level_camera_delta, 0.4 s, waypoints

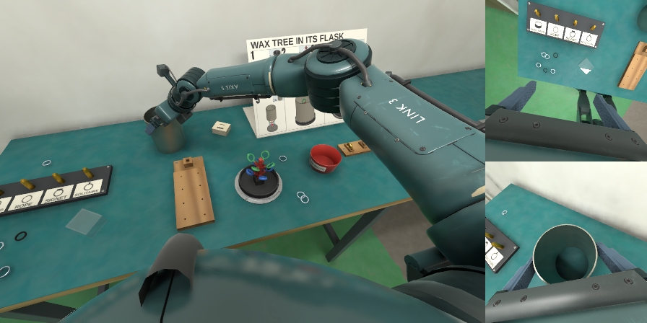R -239 383 510, -62 71 33, 48 1 88, 110. L -457 195 172, 0 100 0, 97 0 26, 110. Base. Head -15 48. Camera 484, 0 75 66, 100 0 0

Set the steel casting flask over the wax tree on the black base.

R492509504500500500500 L500500500 B500500500
